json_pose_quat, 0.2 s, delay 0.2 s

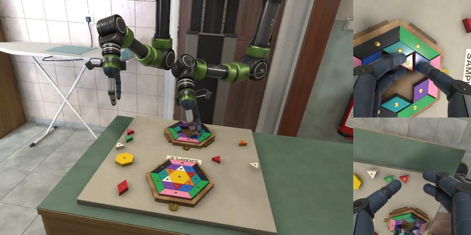R 425 -309 978, 0 1 -100, -96 -27 0, 32, tips 0 -25 145, 12 24 147, -12 24 147. L 413 -17 883, 19 32 -93, 98 -5 18, 19, tips 0 20 145, 12 -17 146, -12 -15 147. Base. Camera 1164 6 1307, -89 -11 -45, -15 99 5
{"right": {"position": [0.425, -0.309, 0.978], "rotation": [0.002, -0.797, 0.604, 0.004], "gripper": 0.032, "thumb": [0.000, -0.025, 0.145], "index": [0.012, 0.024, 0.147], "middle": [-0.012, 0.024, 0.147]}, "left": {"position": [0.413, -0.017, 0.883], "rotation": [0.049, -0.701, -0.687, -0.184], "gripper": 0.019, "thumb": [0.000, 0.020, 0.145], "index": [0.012, -0.017, 0.146], "middle": [-0.012, -0.015, 0.147]}, "base": [0.000, 0.000, 0.000]}

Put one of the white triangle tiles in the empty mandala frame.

{"left": {"position": [0.420, -0.011, 0.884], "gripper": 0.020, "thumb": [0.000, 0.019, 0.145], "index": [0.012, -0.018, 0.146], "middle": [-0.012, -0.019, 0.147]}}
